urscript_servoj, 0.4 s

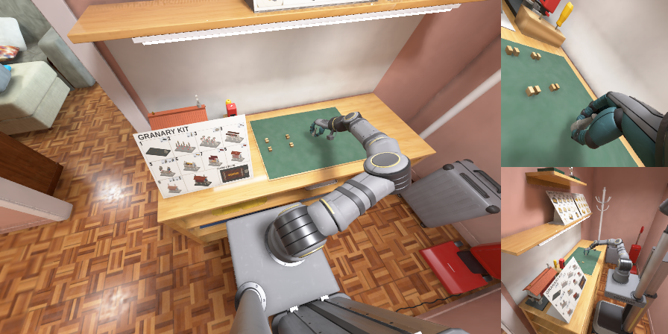R joints 82 70 58 73 -14 39 -67, 506 -334 80, 13 4 -99, 95 28 14, 12, tips 13 26 104, 18 52 105, 4 50 105. Torso joints 578. Base. Head -15 58. Camera 6 139 716, 51 -14 -85, -26 -97 0
servoj([1.4378, 1.2196, 1.0055, 1.2663, -0.2524, 0.6757, -1.1691])
rq_move(217)
set_thumb([0.013, 0.026, 0.104])
set_index([0.018, 0.052, 0.105])
set_middle([0.004, 0.050, 0.105])
set_torso([0.578])
set_base([0.000, 0.000, 0.0000])
set_head([-0.2611, 1.0109])

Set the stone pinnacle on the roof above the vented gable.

servoj([1.4702, 0.8941, 1.0782, 1.5406, -0.1699, 0.5871, -0.9261])
rq_move(255)
set_thumb([0.014, 0.036, 0.101])
set_index([0.018, 0.045, 0.103])
set_middle([0.004, 0.047, 0.104])
